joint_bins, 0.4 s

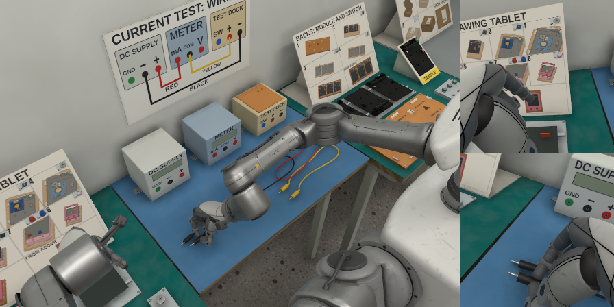R joints 77 5 -70 89 -145 78 -77, 505 277 29, -2 37 -93, 100 5 0, 0, tips 18 41 122, 19 61 123, 7 47 72, -11 44 63. L joints 60 116 -74 104 -65 32 -155, 528 514 203, 13 -36 -92, -93 -36 1, 73, tips 9 10 133, 16 -112 134, 7 -47 81, -11 -44 72. Torso joints 612. Base. Camera -11 566 951, 55 -44 -71, -64 -77 -3

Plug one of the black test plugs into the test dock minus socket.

139 153 133 155 146 164 169 0 129 132 125 129 125 125 128 129 126 128 129 126 128 128 128 128 128 128 128 182 128 128 128 128 128 128 128 128 128 128 128 128 128 128 128 128
